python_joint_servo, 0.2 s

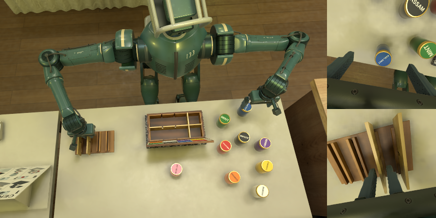R joints 119 86 -123 110 -90 86 -156, 368 -435 808, 0 0 -100, -1 -100 0, 22. L joints 144 87 -125 128 104 -103 42, 308 359 918, 0 0 -100, 0 -100 0, 110. Torso joints 257. Base. Camera 682 -86 1929, -36 2 -93, 7 100 0
right.servo_j([2.072, 1.509, -2.144, 1.928, -1.563, 1.494, -2.725])
right.gripper.move(0.022)
left.servo_j([2.511, 1.520, -2.176, 2.234, 1.814, -1.806, 0.730])
left.gripper.move(0.110)
torso.move(0.257)
base.move(0.000, 0.000, 0.000)

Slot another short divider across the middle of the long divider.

right.servo_j([2.065, 1.509, -2.146, 1.929, -1.568, 1.485, -2.725])
